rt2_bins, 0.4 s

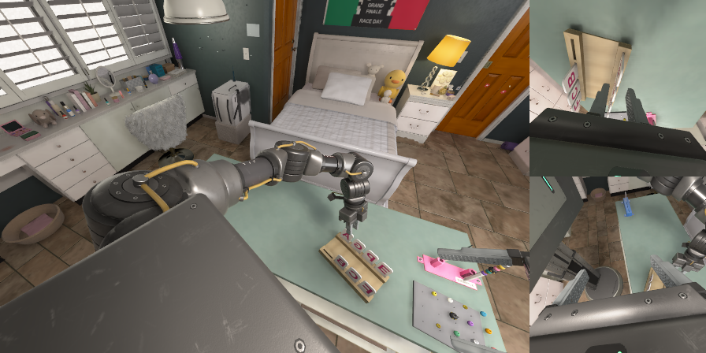R 349 -83 486, -27 72 -64, 91 41 8, 110. L 601 85 122, -3 -34 -94, 99 -11 0, 30. Base. Camera 104 60 796, 46 51 -72, 74 -67 0

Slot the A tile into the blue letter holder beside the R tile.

0 128 128 128 128 128 128 0 128 128 118 128 128 128 185 128 128 128
